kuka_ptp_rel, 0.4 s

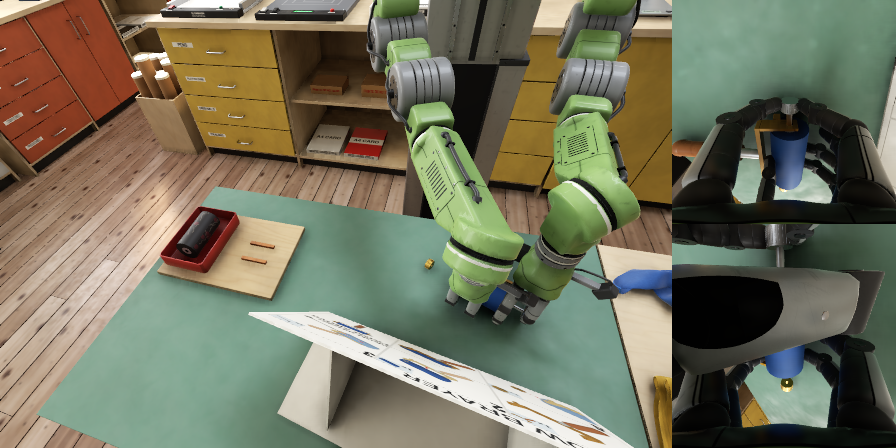R joints -19 23 49 13 65 -130 94, 494 19 32, -39 18 -90, 80 -42 -43, 43, tips 18 -29 146, 18 29 146, -18 29 146, -18 -29 146. L joints -12 -8 73 31 141 119 -56, 521 94 33, -1 -3 -100, 88 -47 0, 15, tips 18 21 146, 18 -9 146, -18 -64 146, -18 53 146. Torso joints 688. Base. Camera 884 -123 603, -65 -20 -73, -21 97 -8

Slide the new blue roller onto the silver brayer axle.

R: GRIP(27.5)
L: PTP_REL {A1 -1.12, A2 -0.44, A3 0.08, A4 0.51, A5 -0.09, A6 0.17, A7 1.02}
L: GRIP(0.1)
